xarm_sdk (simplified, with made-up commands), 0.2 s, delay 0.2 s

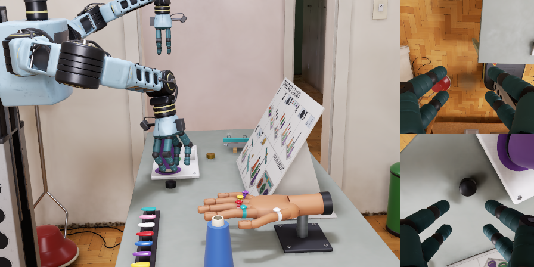R 435 -225 70, 14 -11 -98, 59 81 0, 43, tips 18 -29 131, 19 30 131, -19 29 131, -19 -30 131. L 408 420 311, 0 0 -100, 0 -100 0, 50, tips 19 33 131, 19 -33 131, -19 -33 131, -19 33 131. Base. Camera 443 -1504 510, 5 96 -27, 100 -6 -3
right.set_servo_cartesian([434.9, -225.4, 70.3, -179.8, 10.3, 143.7])
right.set_gripper_position(329)
right.move_thumb(18.4, -29.5, 131.1)
right.move_index(18.6, 30.0, 130.9)
right.move_middle(-18.6, 29.4, 131.1)
right.move_ring(-18.6, -29.6, 131.3)
left.set_servo_cartesian([407.9, 420.5, 310.7, -180.0, 0.1, 0.1])
left.set_gripper_position(380)
left.move_thumb(18.6, 32.8, 130.8)
left.move_index(18.6, -33.4, 131.2)
left.move_middle(-18.6, -33.4, 131.2)
left.move_ring(-18.6, 32.5, 131.0)
base.move(0.0, 0.0, 0.0)

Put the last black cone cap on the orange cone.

right.set_servo_cartesian([435.8, -224.9, 56.4, -179.8, 10.3, 143.3])
right.set_gripper_position(331)
right.move_thumb(18.4, -30.1, 131.3)
right.move_index(18.6, 30.4, 131.1)
right.move_middle(-18.6, 29.5, 131.3)
right.move_ring(-18.6, -29.6, 131.4)
left.set_servo_cartesian([408.1, 420.2, 310.5, -179.9, 0.2, 0.1])
left.move_thumb(18.6, 33.0, 130.9)
left.move_ring(-18.6, 32.0, 131.3)
base.move(0.1, -0.2, 0.0)
